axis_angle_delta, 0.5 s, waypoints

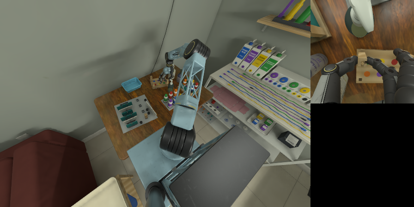R 687 -480 90, -13 9 -99, 35 94 4, 16, tips 0 -21 175, 30 94 176, 0 18 177, -30 94 176. Camera -1 163 948, 47 -32 -82, -56 -83 0

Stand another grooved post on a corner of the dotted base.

position: 0.0 -0.1 -1.3; gripper: 0.1; thumb: 0.0 3.2 -1.6; index: 0.0 0.0 0.0; middle: 0.0 -4.6 -2.8; ring: 0.0 0.0 0.0
